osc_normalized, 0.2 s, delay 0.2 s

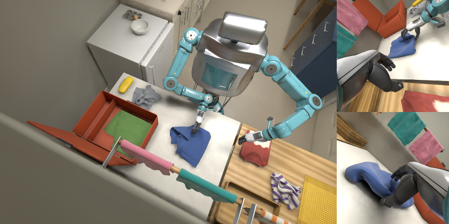R 445 1 46, 57 0 -82, 82 0 57, 70, tips 15 4 124, 21 88 126, 4 90 125. L 432 302 184, 0 0 -100, -58 82 0, 50, tips 15 -14 124, 21 -80 126, 4 -79 125. Base. Camera 918 -1 1278, -38 -17 -91, -43 90 2

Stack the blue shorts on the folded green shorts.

[-0.021, 0.004, 0.056, 0.002, 0.044, 0.000, -0.48, 0.000, 0.000, 0.000, 0.000, 0.000, 0.000, 0.000, 0.000, 0.000, 0.000, 0.000, 0.000, 0.000, 0.000, 0.000, -0.05, 0.000, 0.000, 0.000, 0.000, 0.000, 0.000, 0.000, 0.000, 0.000, 0.000, 0.000, 0.000]
